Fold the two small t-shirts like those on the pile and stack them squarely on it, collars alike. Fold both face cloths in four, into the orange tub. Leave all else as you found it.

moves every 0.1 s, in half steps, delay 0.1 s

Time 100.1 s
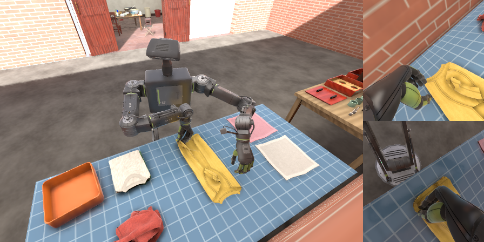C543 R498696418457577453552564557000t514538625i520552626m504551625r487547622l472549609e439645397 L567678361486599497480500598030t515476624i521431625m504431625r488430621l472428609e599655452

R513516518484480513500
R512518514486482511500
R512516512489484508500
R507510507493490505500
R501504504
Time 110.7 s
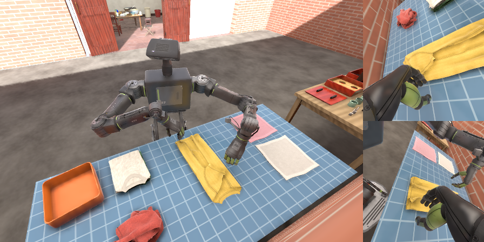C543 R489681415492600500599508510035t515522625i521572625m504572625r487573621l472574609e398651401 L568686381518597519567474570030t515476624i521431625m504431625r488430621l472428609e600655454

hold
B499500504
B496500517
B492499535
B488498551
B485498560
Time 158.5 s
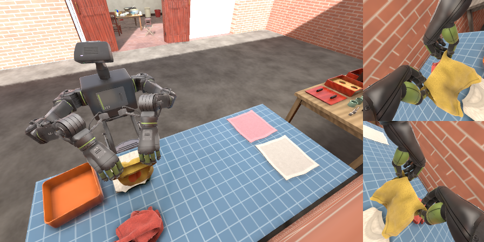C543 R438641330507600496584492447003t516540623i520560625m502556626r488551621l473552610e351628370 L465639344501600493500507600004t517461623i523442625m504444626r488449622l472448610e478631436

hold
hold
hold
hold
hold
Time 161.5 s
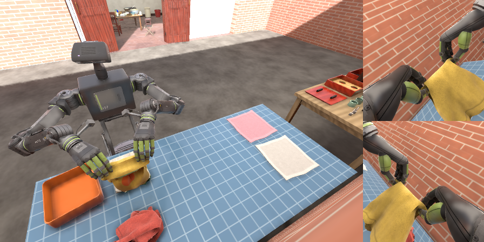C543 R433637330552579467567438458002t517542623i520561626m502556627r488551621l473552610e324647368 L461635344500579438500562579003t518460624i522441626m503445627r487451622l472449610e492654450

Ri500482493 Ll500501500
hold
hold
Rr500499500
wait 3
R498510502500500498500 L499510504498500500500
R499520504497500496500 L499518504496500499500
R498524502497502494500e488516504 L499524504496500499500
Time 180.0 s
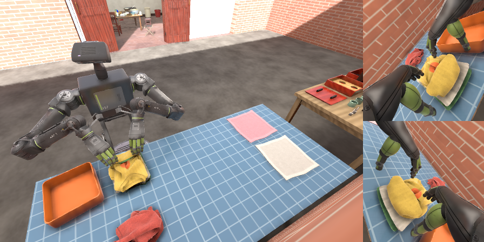C543 R408677373508600495584490447090t515494625i521599626m504599625r487600622l472598606e314661372 L440675390499600491500509600090t515506624i521401625m504401626r487400622l473401605e491673457

hold
hold
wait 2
R498502498500504502500 L500500500500496500500
R497502496500506502500 L502500500500494500500
R499500496500508500500 L502502500500494500500
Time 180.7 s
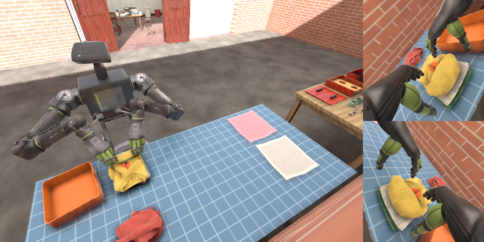C543 R408677373507600496584492446090t515494625i521599626m504599625r487600622l472598606e315661372 L440675390500600492498508600090t515506624i521401625m504401626r487400622l473401605e490672456

R497500496500508500500 L504502499502492500500
R497502496500508502500 L504502499502492500500
R497502496500508502500 L502502500502492500500
R497502496500506502500 L502504502502492500500
R495504497500508502500 L502504502502494500500
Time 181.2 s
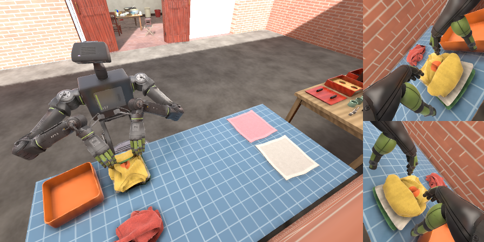C543 R407677371505600495580493440090t515494625i521599626m504599625r487600622l472598606e316660372 L441675390501600493491507599090t515506624i521401625m504401626r487400622l473401605e490672455

R496504499502508502500 L502502500502494502500e504490499
R498504498502506502500 L502502500502492502500e508484501
R497504496500506502500 L504504499502492500500e508484501
R497506496500508502500 L502508500502494500500e506484499
R498506498502508502500 L502506500502494500500
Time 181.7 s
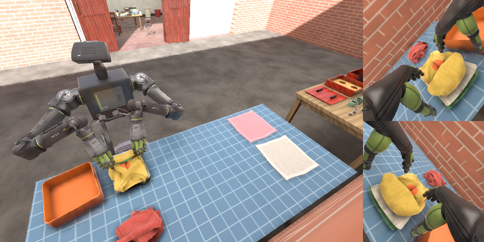C543 R406678370503600496575495435090t515494625i521599626m504599625r487600622l472598606e317660371 L442676389500600496485504599090t515506624i521401625m504401626r487400622l473401605e491668455

R498506498502506502500 L502506502502494500500
R498506498503504504500 L500506502502496502500
R498506498503504504500 L500508500502496502500
R500508500 L500508500504498501500
R500508500502502502500 L500510502504498499500
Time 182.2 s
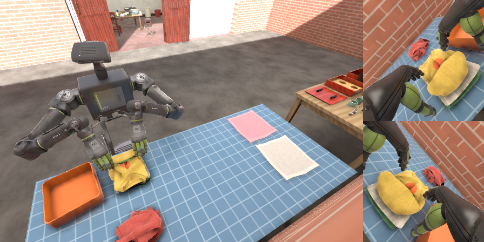C543 R406680369501600499572499431090t515494625i521599626m504599625r487600622l472598606e318661371 L442678389500600498480502598090t515506624i521401625m504401626r487400622l473401605e491668454

R498510500503502504500 L500512502504498499500
R498512502 L500514502504500501500
R500518502503500504500 L500520502504500501500
R500524502505500503500 L500526502504500501500
R500528502505500503500 L498526500504500501500
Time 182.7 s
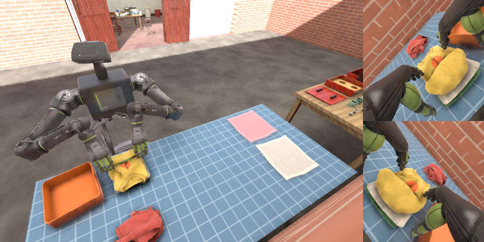C543 R405683369498600501571502430090t515494625i521599626m504599625r487600622l472598606e319662371 L442682389499600502479498598090t515506624i521401625m504401626r487400622l473401605e490670455

R498526502503500504500 L498522502504500501500
R498518502 L497516505
R499508504 L497508507
R495502509500500500500 L496500511
R492500515 L492498515
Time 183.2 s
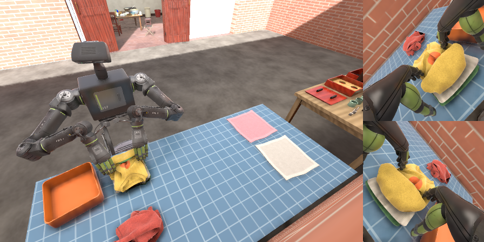C543 R405688370496600503571505430090t515494625i521599626m504599625r487600622l472598606e318664372 L442686390498600505480495598090t515506624i521401625m504401626r487400622l473401605e490672455

R491496520 L489496518e504492501
R489496522 L489496520e508484501
R487496520 L489494522e508482501
R487496520 L491496522e506484501
R491494520 L491496520e506484501
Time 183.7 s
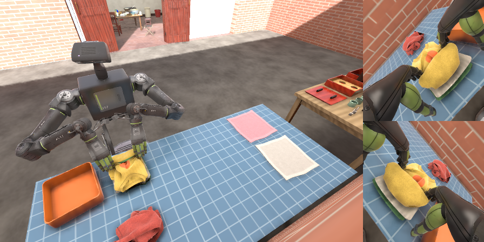C543 R402687375496600503571505430090t515494625i521599626m504599625r487600622l472598606e316663372 L439684395499600505480495598090t515506624i521401625m504401626r487400622l473401605e492669456

R491496518 L491496518e508484501
R493496517 L492496515e506482499
R492498515 L492496513e508480501
R492498515 L492496513e506484501
R492498513 L492498515e506484501
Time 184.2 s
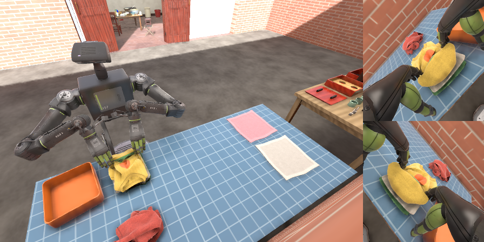C543 R400685379496600503571505430090t515494625i521599626m504599625r487600622l472598606e316663372 L437683399499600505479495598090t515506624i521401625m504401626r487400622l473401605e494664456

R494498513 L494498513e506482501
R494496513 L494498513e506482501
R494496513 L494496511e504484499
R494498511 L494498511e504484499
Le502488500
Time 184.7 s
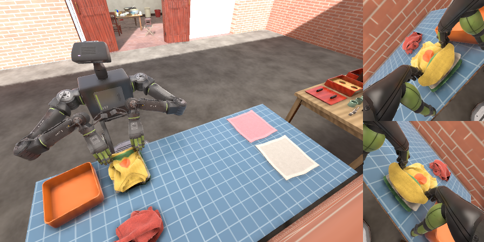C543 R398684383496600503571505430090t515494625i521599626m504599625r487600622l472598606e316662372 L435682402499600505480495598090t515506624i521401625m504401626r487400622l473401605e495660456

hold
R500500502
hold
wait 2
L498500502
L499500504
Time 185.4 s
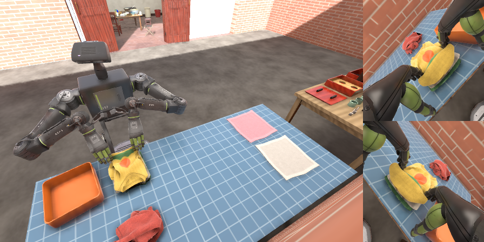C543 R398684383496600503571505430090t515494625i521599626m504599625r487600622l472598606e316662372 L435682403499600505479495598090t515506624i521401625m504401626r487400622l473401605e495659456

hold
hold
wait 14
R497502507 L497502507502500500500e502492500
R494502513502500502500 L494502511e504484499
R490504516 L492502515502500500500e504482499
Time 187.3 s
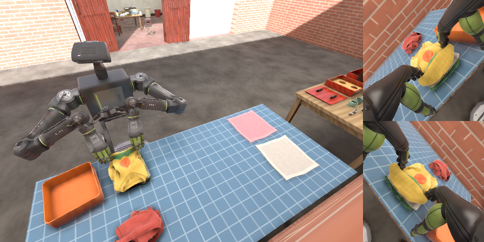C543 R398684384496600504571505430090t515494625i521599626m504599625r487600622l472598606e316662372 L434682404499600506480494598090t515506624i521401625m504401626r487400622l473401605e496657456

R491502518 L493504517e502484500
R491504520502500502500 L491504518504500499500e506484499
R491504520 L491504518e499484496
R491504520503500504500 L489504518504500501500e502484498
R489504520503500504500 L489504520e500484498
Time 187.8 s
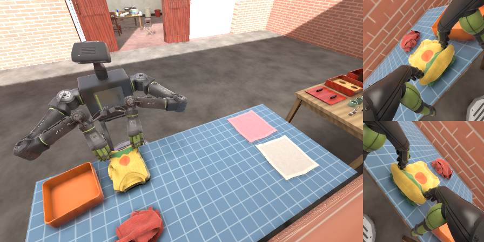C543 R395685389494600506571508430090t515494625i521599626m504599625r487600622l472598606e316662372 L432683408499600508480492598090t515506624i521401625m504401626r487400622l473401605e496653456

R489506520503500504500e498492498 L491506520504500501500e502484498
R489506520503500504500e495484497 L491506520504500501500e502484500
R491506518503500504500e495484497 L491506518504500501500e502484498
R493506517502500502500e498488498 L490506516504500501500e499486496
R492506515504500501500e498494500 L492506513504502501500e498492498
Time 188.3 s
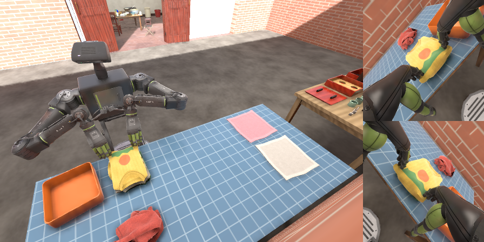C543 R392686394491599508571512430090t515494625i521599626m504599625r487600622l472598606e315659372 L429684413498599512480488597090t515506624i521401625m504400626r487400622l473401605e497649455

R494506513505500503500 L494504513
L497504509502500500500
hold
hold
hold
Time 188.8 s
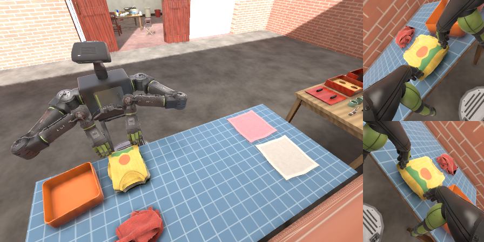C543 R391687396490599510571514431090t515494625i521599626m504599625r487600622l472598606e315659372 L428685415498599514480486597090t515506624i521401625m504400626r487400622l473401605e496649455

hold
R503502495 L501500496
R504502489 L504500489
R506502487 L508500485
R508500487 L508502487
R508500488498498498500 L506500489
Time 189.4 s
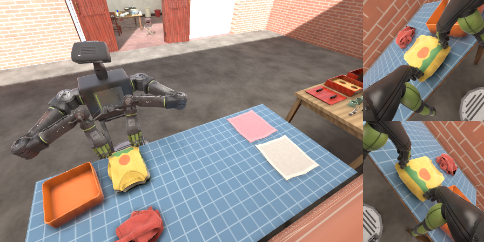C543 R393687393490599510571515431090t515494625i521599626m504599625r487600622l472598606e315659372 L429685413498599514480486597090t515506624i521401625m504400626r487400622l473401605e497649455

R505498491 L505498491498500500500
R503492493497500496500 L503492493496500501500
R503486495495500497500 L503486495494500499500
R502480498495500495500 L503480495494500499500
R502478498495500495500 L504478497492500499500
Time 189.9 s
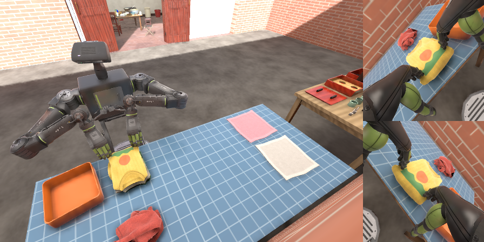C543 R394684391493599507572510431090t515494625i521599626m504599625r487600622l472598606e315658371 L430681410498599510480489597090t515506624i521401625m504400626r487400622l473401605e497647456

R501480496495500495500 L503480495494500499500
R503482495495500497500 L503482495494498499500
R503482493495500497500 L503482493494498499500
R503482493495500497500 L503482495494500499500
R503484495497500496500 L505484495496500499500
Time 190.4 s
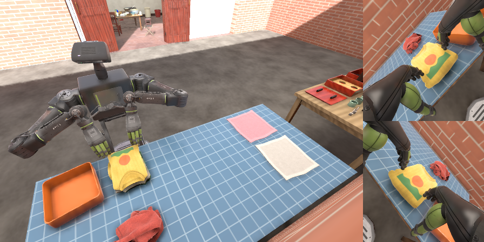C543 R395678389497600503572504431090t515494625i521599626m504599625r487600622l472598606e315656371 L431676408499600504479496598090t515506624i521401625m504400626r487400622l473401605e497645456

R503484495497500496500 L503486495496500499500
R503486495497500496500 L503486493496500499500
R503488495497500496500 L503486493496500499500
R503488495 L503488495
R501490496498500498500 L504490497498500500500
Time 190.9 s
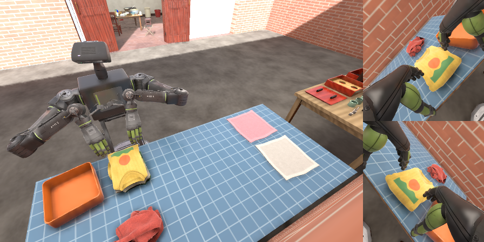C543 R396674387500600501572501431090t515494625i521599626m504599625r487600622l472598606e315654371 L432672407500600501479499598090t515506624i521401625m504400626r487400622l473401605e498643456

R502494498
L500500500
hold
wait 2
R500504500
Re494494503 Le502494502
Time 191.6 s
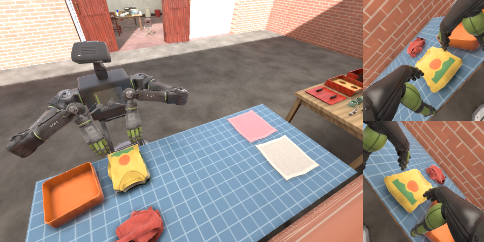C543 R396674387500600500572500431090t515494625i521599626m504599625r487600622l472598606e315654371 L433671406499600500479499598090t515506624i521401625m504400626r487400622l473401605e498642456

L500504502
Re490488504 Le503488504
Re491486506 Le503486504
Re489482508 Le503484504
Re489484508 Le501488504
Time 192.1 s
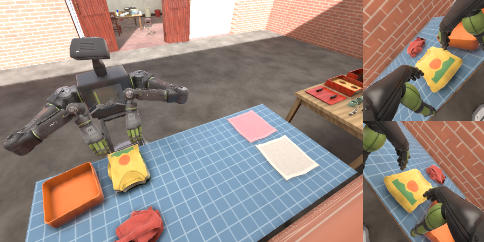C543 R396674387500600500572500431090t515494625i521599626m504599625r487600622l472598606e313650372 L433671406500600501479499598090t515506624i521401625m504400626r487400622l473401605e498639458

Re489484508 Le501486506
Re489484508 L498502502e501486506
Re489482510 Le501486506
Re488480510 Le501484508
Re489480510 Le501482508
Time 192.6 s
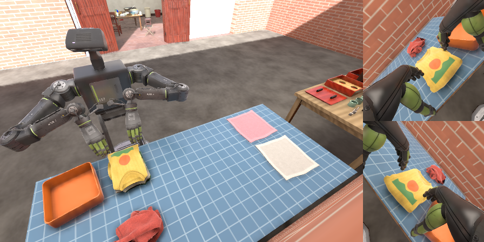C543 R396673387500600500572500431090t515494625i521599626m504599625r487600622l472598606e310645374 L433671406499600501479499598090t515506624i521401625m504400626r487400622l473401605e498635459

Re491484508 Le501486506
Re493486507 Le501490506
L500500502
R500500500e496492503 L500498502e500492502
Re498494502
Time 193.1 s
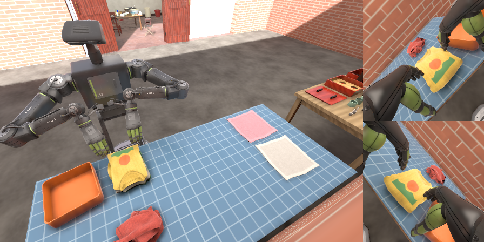C543 R396674387500600500572500431090t515494625i521599626m504599625r487600622l472598606e308642376 L433671406500600501479499598090t515506624i521401625m504400626r487400622l473401605e498632460

hold
hold
R498500502
hold
Ri500498500m500498500r500498500l500498501 Lt500497500i500502500m500502500r500502500l500502501
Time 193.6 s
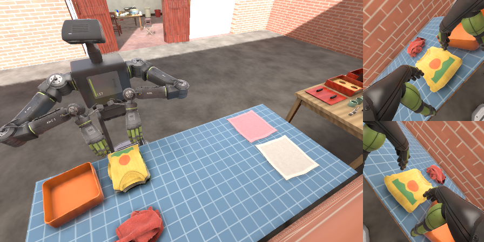C543 R396674387500600500572500431090t515494625i521599626m504599625r487600622l472598606e308641376 L433671406500600501479499598090t515506624i521401625m504400626r487400622l473401605e498632460

R502500502498498500500t500510500i500489500m500488500r500489500l500489503 L496500501498504500500t500487500i500512500m500511500r500511500l500510504
R505500505498494500500i500489500r500488500l500489503 L494500499498508500500m500511500r500511500l500510504
R505502507500492500500t500508499i500490500m500488500r500489500l500491502 L492502499500510498500t500488500i500511500m500511500r500511500l500510502
R505502507500492500500t500507499i500490500m500488500r500488500l500487500 L492502501500510498500t500488500i500511500m500512500r500511500l500513501
R506502509500492500500t500509500i500489500m500488500r500488500l500487500 L490502502500510500500t500488500i500512500m500512500r500512500l500512500
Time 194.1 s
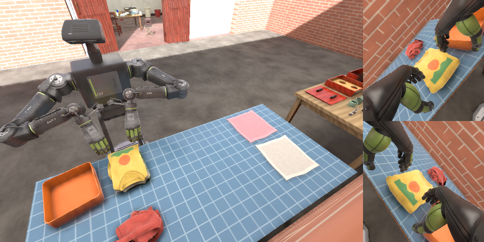C543 R397674388500600499575500434063t515506625i521584626m504583626r487584622l472583609e309642376 L431671406500600500486500599059t515490624i521416626m504415626r487415622l473416609e498632460

R506502511500490500500t500511500i500489500m500488500r500488500l500489500 L490502502500510500500t500489500i500512500m500512500r500512500l500511500
R506504509500490500500t500510500i500488500m500488500r500488500l500488500 L490504500500508500500t500491500i500512500m500513500r500512500l500511500
R504504510500490500500t500510500i500487500m500488500r500488500l500488500 L490504502500510500500t500491500i500513500m500513500r500513500l500511500
R504506510500490500500t500510500i500486500m500487500r500487500l500492500 L490504502500510500500t500491500i500513500m500513500r500513500l500511500
R504506512500490500500t500511500i500493500m500494500r500494500l500495500 L490506504498510500500t500490500i500506500m500506500r500506500l500505500
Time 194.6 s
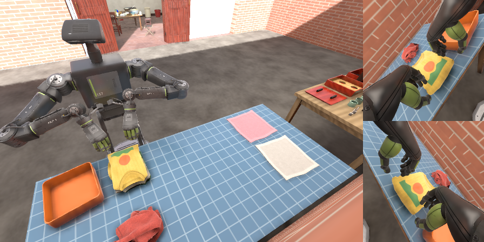C543 R399674390500600499581500442028t515521625i521565626m504564626r487564622l472563609e309642376 L429672406500600500495500600023t515474624i521436626m504436626r487435622l473435610e498632460

R504506512500492500500t500512499i500494499m500495499r500495500 L490508504498508500500i500504499m500503499r500506500l500504500
R504506512500492500500t500502499i500496499 L490508504500508500500t501492498i499507498m500504498
R502508510500494500500t501508498i500492498m500495499 L490508504500508500500t500496500i500503500m500503500
R500510510500494500500t500503500i500499500m500499500 L491508506500506500500t501491497i500504499m500503499
R500510510 L491508508500504500500t500502501i500498501m500500501
